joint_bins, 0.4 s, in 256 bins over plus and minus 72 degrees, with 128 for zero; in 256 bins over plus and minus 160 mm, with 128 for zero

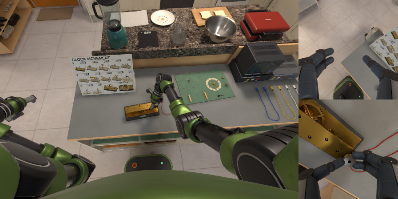R joints -11 22 53 30 -101 49, 512 -81 72, 0 -1 -100, 77 -64 1, 13, tips 0 -15 128, 12 15 130, -12 15 130. L joints 59 3 132 49 -106 91, 388 536 415, 39 38 -84, 70 -71 0, 67, tips 0 43 145, 12 -41 147, -12 -41 147. Torso joints 817. Base. Camera 96 -3 1002, 44 -3 -90, -7 -100 0

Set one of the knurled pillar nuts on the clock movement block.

130 111 152 140 171 193 0 128 128 128 128 128 128 128 128 128 128 128 128 128 128 128 134 128 128 128 128 128 128 128 128 128 128 128 128 128
